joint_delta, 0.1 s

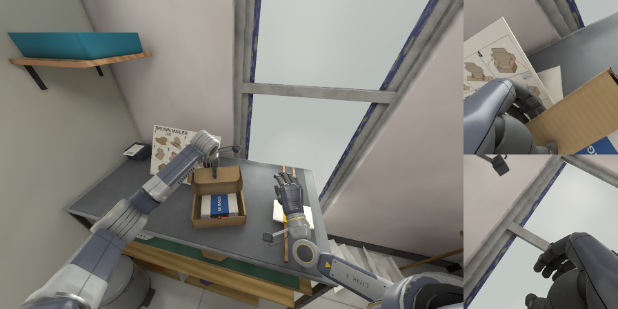R joints 89 53 -132 113 -85 -56 122, 499 -228 1059, 94 -2 -34, 34 -1 94, 30, tips 15 24 124, 21 69 125, 4 69 125, -13 70 121, -28 72 110. L joints 5 67 -55 67 30 -87 44, 617 9 1024, -9 0 -100, -100 2 9, 39, tips 15 -20 124, 21 -73 125, 4 -74 125, -13 -74 122, -28 -76 109. Torso joints 637. Base. Camera 119 -11 1511, 78 -9 -62, -11 -99 0

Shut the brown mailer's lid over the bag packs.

R500500500500500500500499t500500500i500500500m500500500r500500500l500500500 L506492494513490504506499t500499500i500502500m500502500r500502500l500502500 B500500500
